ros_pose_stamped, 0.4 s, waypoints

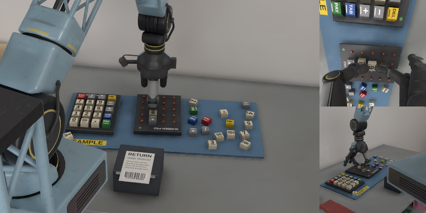R 702 20 60, -2 0 -100, 92 39 -2, 15, tips 0 -22 159, 30 103 173, 0 17 160, -30 105 172. Camera -520 -524 998, 75 32 -58, 41 -91 3
pose: {position: {x: 0.7024, y: 0.0205, z: 0.0602}, orientation: {x: -0.551, y: -0.834, z: 0.007, w: 0.008}}
gripper: {position: 0.0149}
thumb: {thumb_x: 0.0000, thumb_y: -0.0216, thumb_z: 0.1586}
index: {index_x: 0.0303, index_y: 0.1030, index_z: 0.1727}
middle: {middle_x: 0.0000, middle_y: 0.0166, middle_z: 0.1604}
ring: {ring_x: -0.0303, ring_y: 0.1050, ring_z: 0.1721}

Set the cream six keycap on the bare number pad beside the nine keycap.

pose: {position: {x: 0.7030, y: 0.0192, z: 0.0561}, orientation: {x: -0.551, y: -0.835, z: 0.007, w: 0.008}}
gripper: {position: 0.0001}
thumb: {thumb_x: 0.0000, thumb_y: -0.0118, thumb_z: 0.1533}
index: {index_x: 0.0303, index_y: 0.0973, index_z: 0.1757}
middle: {middle_x: 0.0000, middle_y: 0.0025, middle_z: 0.1521}
ring: {ring_x: -0.0303, ring_y: 0.1048, ring_z: 0.1722}
